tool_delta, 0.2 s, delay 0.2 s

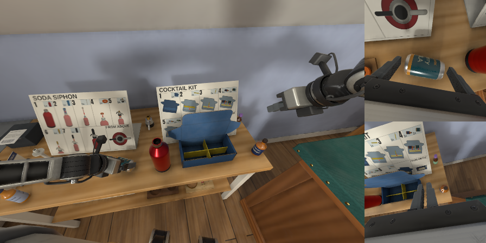R 303 258 310, -9 82 57, 99 0 16, 8. L -271 511 247, 12 87 48, 97 0 -24, 110. Base. Camera 567, 0 72 70, 100 0 0

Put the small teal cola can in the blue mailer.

R500500500500500500501 L500500503
